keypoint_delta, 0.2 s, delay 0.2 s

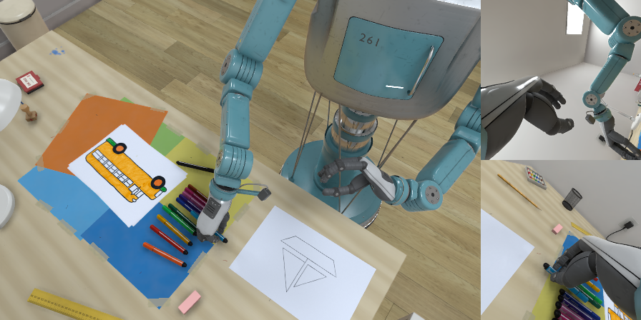R -77 834 320, 4 100 1, -66 3 -75, 6, tips 15 35 125, 21 55 126, 4 56 126. L 171 661 366, -96 22 -18, 26 92 -28, 34, tips 15 -22 124, 21 -71 125, 4 -71 125. Camera 875, -2 84 54, 100 2 0

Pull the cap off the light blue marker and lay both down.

R492457486557486507563494518t501508497i500495498m500496498 L500500500501504499499496501t500500500i500500500
